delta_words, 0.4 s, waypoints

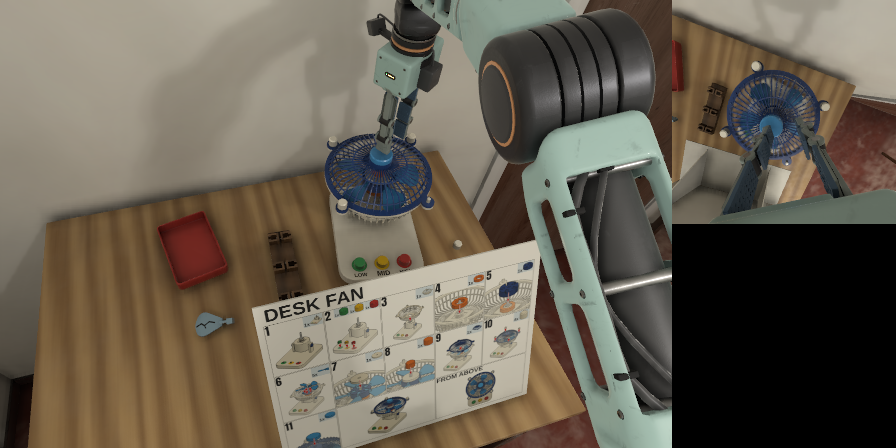R 128 575 613, -1 100 1, 63 -1 78, 40. Base. Camera 807, 4 81 58, 100 -4 0

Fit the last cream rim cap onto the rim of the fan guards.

R right 116 down 25 near 60 tipnear 1 B500500500
